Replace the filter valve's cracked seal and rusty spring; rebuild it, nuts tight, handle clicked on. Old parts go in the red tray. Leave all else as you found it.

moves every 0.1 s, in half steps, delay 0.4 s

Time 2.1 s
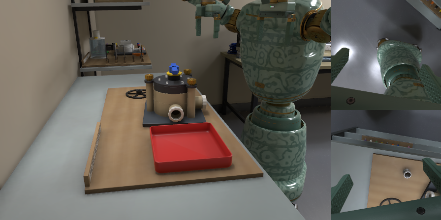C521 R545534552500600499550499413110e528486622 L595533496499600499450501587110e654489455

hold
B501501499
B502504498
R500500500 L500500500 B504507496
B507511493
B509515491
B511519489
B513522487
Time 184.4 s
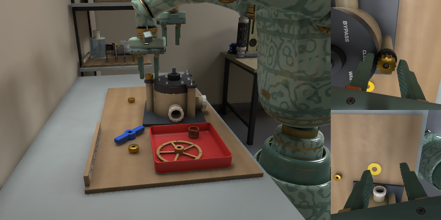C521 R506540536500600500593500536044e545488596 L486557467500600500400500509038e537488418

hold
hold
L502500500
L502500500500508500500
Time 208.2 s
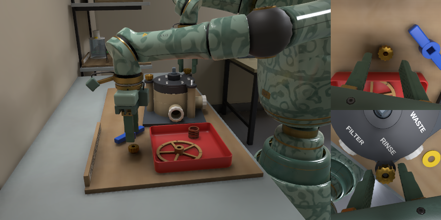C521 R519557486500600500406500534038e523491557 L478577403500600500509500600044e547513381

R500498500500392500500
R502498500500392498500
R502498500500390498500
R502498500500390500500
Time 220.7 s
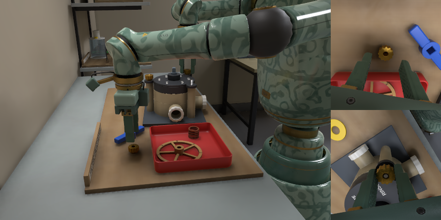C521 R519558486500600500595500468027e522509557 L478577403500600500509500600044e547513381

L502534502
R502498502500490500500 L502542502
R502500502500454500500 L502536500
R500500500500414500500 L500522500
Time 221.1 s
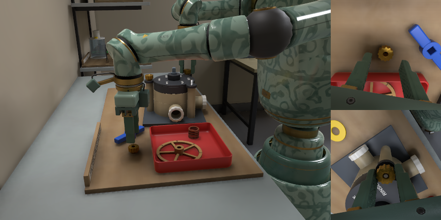C521 R519557486500600500595500468038e522509557 L478579403500600500509500600044e547513381

R500498500500396500500 L500510502
R502498500500392500500 L502502502500500500460
R502500500500392500500 L502500500498500500460
R502500500500392500500 L502498498498500500464
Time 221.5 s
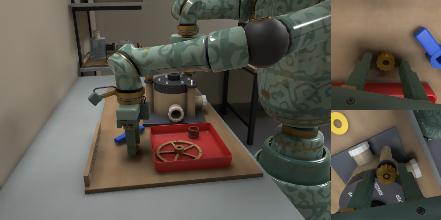C521 R518558486500600500600500501038e522506557 L478587403500600500509500600044e547518383

R502498500500392500500 L500498500500500500500
R502498500500392500500
R500498500500394500500
R500498500500394500500
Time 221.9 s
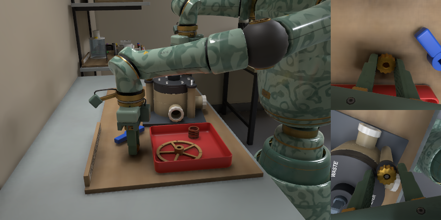C521 R518558486500600500575500566038e522502557 L479588403500600500509500600027e547518383

R502500502500392500500
R502498502500392500500
R500498500500392500500
R500500500500394498500
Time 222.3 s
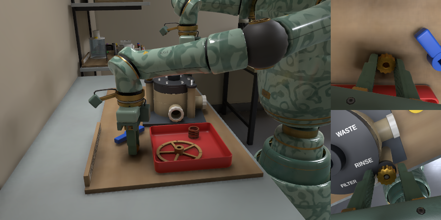C521 R518557485500600500493500600038e522495557 L478588403500600500509500600027e547518383

R500498500500394498500
R502498500498392500500
R502498500498392500500
R500500500500400500500
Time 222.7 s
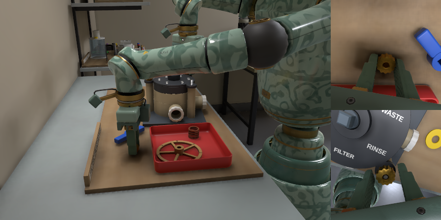C521 R518557485500600500429499571038e523492556 L478588403500600500509500600027e547518383

R500500500500438500500
R502498502500478500500
R502498502
hold
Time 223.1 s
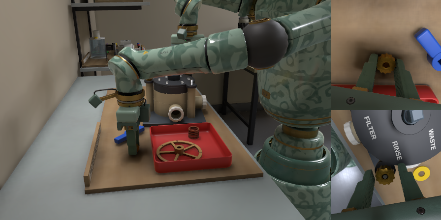C521 R518557485500600500401500489038e524487555 L478588403500600500509500600027e547518383

R500500500500502500462
hold
R498498498
hold
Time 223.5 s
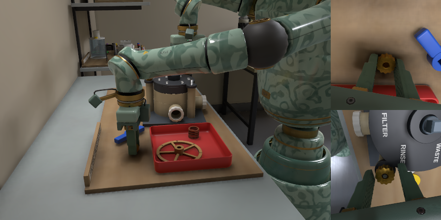C521 R518557485500600500402500480038e524487556 L478588403500600500509500600027e547518383

R498498498500506500500
R498498498500542500500
R498498498500580502500
R498498498500596502500
R498498498500600502500
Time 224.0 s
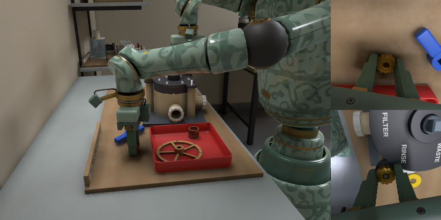C521 R519557486500600500402500480027e524487556 L479588404500600500509500600027e547518383

R498498498500600502500
R498498498500600502500
R498498498500602502500
R498498498500602502500
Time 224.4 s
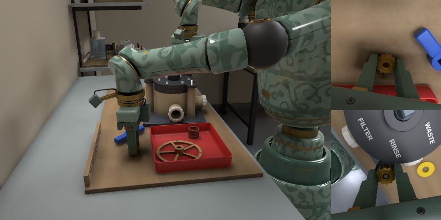C521 R519558486500600500404500528027e523489556 L478588404500600500509500600027e547518383

R498498498500600502500
R498498500500602502500
R502498500500604500500
R502498500502602500500
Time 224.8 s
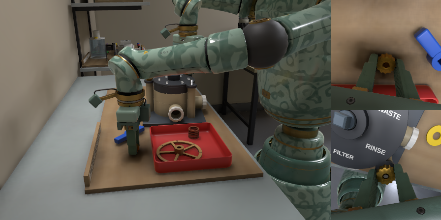C521 R519558486501600500449501586027e523493557 L478587403500600500509500600027e547518383

R502500498500602500500
R502500498500602500500
R502500498500602500500
R500500498502596500500
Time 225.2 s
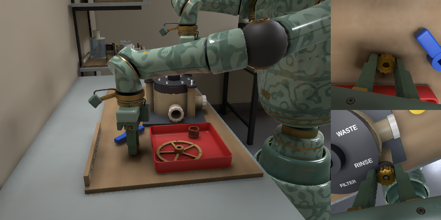C521 R518558486500600500521500598028e522497557 L478588403500600500509500600027e547518383

R500500498500560502500
R500500498500524502500
hold
hold
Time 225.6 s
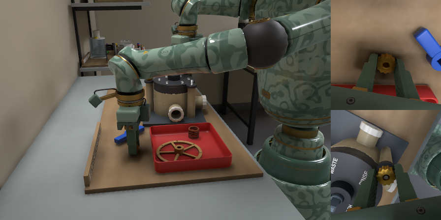C521 R519558486501600500587499550028e522503557 L478588404500600500509500600027e547518383

R500500498498530500500
R500500498498554500500
R498500498500542500500
hold
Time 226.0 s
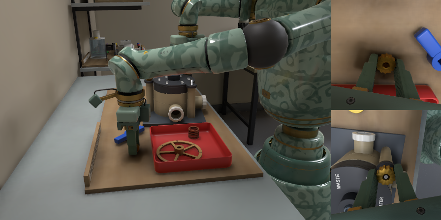C521 R519558486500600501594500534027e522503557 L479588403500600500509500600027e547518383

hold
R498500498500502500517 L500486500
L502468502
L507444507500494500500
